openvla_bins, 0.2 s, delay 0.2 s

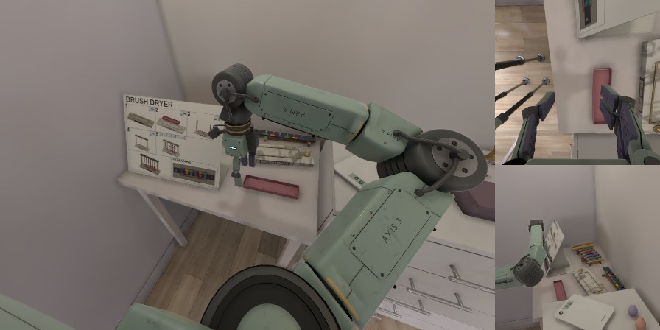R -12 20 499, 6 73 68, 33 -66 68, 76. Base. Camera 510, 0 -71 -71

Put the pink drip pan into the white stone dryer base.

154 131 148 127 130 120 162 128 128 128
